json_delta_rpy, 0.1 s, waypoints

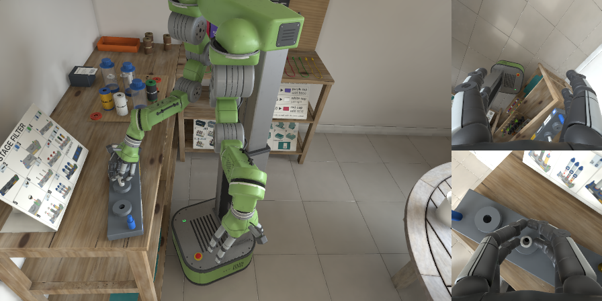R 452 40 104, 52 18 -84, 33 -94 0, 0, tips 19 -6 147, 18 8 147, -18 18 146, -18 -19 147. L 180 511 221, 0 0 -100, 98 20 0, 126, tips 18 74 147, 18 -74 147, -18 -74 147, -18 74 147. Base. Camera 431 861 965, -35 -65 -68, -91 41 8

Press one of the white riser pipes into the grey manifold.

{"right": {"position": {"x": 0.2, "y": 0.2, "z": 5.5}, "rotation": {"roll": -0.3, "pitch": 0.5, "yaw": -0.4}, "thumb": {"thumb_x": 0.0, "thumb_y": 2.0, "thumb_z": -1.0}, "index": {"index_x": 0.0, "index_y": -4.0, "index_z": -1.0}, "middle": {"middle_x": 0.0, "middle_y": -2.2, "middle_z": 0.6}, "ring": {"ring_x": 0.0, "ring_y": 0.9, "ring_z": 0.4}}, "left": {"position": {"x": 0.2, "y": 0.0, "z": -0.1}, "rotation": {"roll": 0.1, "pitch": 0.2, "yaw": -0.3}}, "base": {"forward": -0.1, "left": -0.4, "turn_left": 0.0}}
